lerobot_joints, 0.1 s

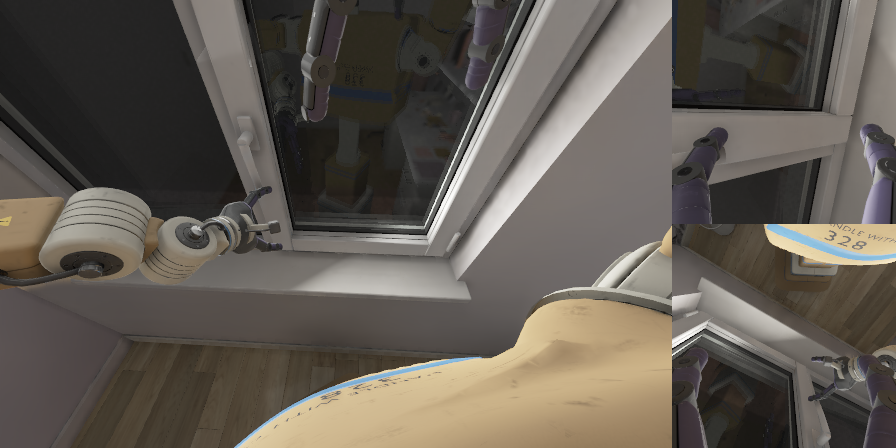R joints 163 18 -129 86 77 115 -146, 228 -166 1524, 0 0 -100, 0 100 0, 126, tips 0 -74 146, 0 74 147. L joints 99 11 -108 108 -33 -40 148, 467 -57 1211, 63 -55 -55, -60 12 -79, 117, tips 0 74 146, 0 -59 152. Torso joints 707. Camera 81 -37 1575, 61 -29 -74, -43 -90 0
{"right_j1.pos": 162.7, "right_j2.pos": 17.5, "right_j3.pos": -129.4, "right_j4.pos": 86.4, "right_j5.pos": 77.3, "right_j6.pos": 115.1, "right_j7.pos": -145.5, "right_grip.pos": 100, "right_thumb_x.pos": 0.0, "right_thumb_y.pos": -74.4, "right_thumb_z.pos": 146.1, "right_index_x.pos": 0.0, "right_index_y.pos": 73.6, "right_index_z.pos": 146.7, "left_j1.pos": 98.9, "left_j2.pos": 11.1, "left_j3.pos": -108.2, "left_j4.pos": 107.8, "left_j5.pos": -32.5, "left_j6.pos": -40.3, "left_j7.pos": 148.4, "left_grip.pos": 92, "left_thumb_x.pos": 0.0, "left_thumb_y.pos": 74.4, "left_thumb_z.pos": 146.1, "left_index_x.pos": 0.0, "left_index_y.pos": -58.8, "left_index_z.pos": 151.7, "t1.pos": 706.9}

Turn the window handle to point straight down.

{"right_j1.pos": 162.8, "right_j2.pos": 17.8, "right_j3.pos": -129.4, "right_j4.pos": 86.6, "right_j5.pos": 77.4, "right_j6.pos": 115.1, "right_j7.pos": -145.5, "right_grip.pos": 100, "right_thumb_x.pos": 0.0, "right_thumb_y.pos": -74.4, "right_thumb_z.pos": 146.1, "right_index_x.pos": 0.0, "right_index_y.pos": 73.6, "right_index_z.pos": 146.8, "left_j1.pos": 99.9, "left_j2.pos": 11.4, "left_j3.pos": -105.9, "left_j4.pos": 112.8, "left_j5.pos": -37.8, "left_j6.pos": -42.7, "left_j7.pos": 155.1, "left_grip.pos": 100, "left_thumb_x.pos": 0.0, "left_thumb_y.pos": 74.6, "left_thumb_z.pos": 146.0, "left_index_x.pos": 0.0, "left_index_y.pos": -94.4, "left_index_z.pos": 135.3, "t1.pos": 706.7}
